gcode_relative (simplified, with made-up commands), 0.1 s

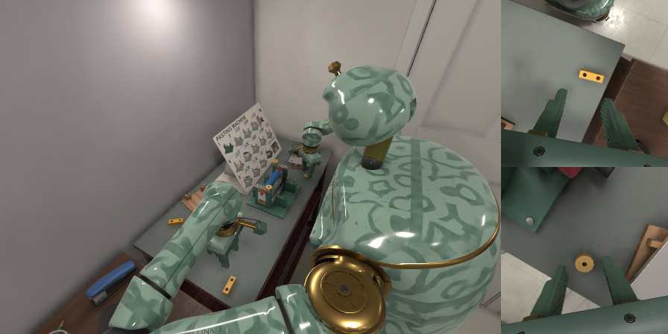R 313 -425 834, 0 0 -100, 74 -67 0, 44. L 356 152 951, 0 0 -100, -8 100 0, 44. Base. Camera 125 425 1514, 40 -69 -61, -88 -48 -3

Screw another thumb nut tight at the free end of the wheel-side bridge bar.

T1 G91 G1 X0.1 Y0.0 Z-4.3 A0.0 B0.1 C-0.4 S43.6
